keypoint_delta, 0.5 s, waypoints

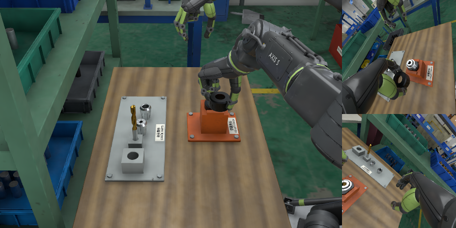R 68 444 924, 0 100 0, -99 0 -12, 44, tips 15 17 124, 23 76 125, 7 76 125, -10 40 66, -21 39 59. L 115 504 700, 0 100 -1, 66 -1 -75, 42, tips 15 -18 124, 24 -75 125, 6 -75 125, -10 -43 55, -22 -42 51. Base. Camera 655, 0 62 79, 100 0 0

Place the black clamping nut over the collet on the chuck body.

R500500500496500500505499501t500500500m500500500r500500500l500500499 L500495573492501517506500489t502480496i498512498m500510498r500500500l500500500 B500500500
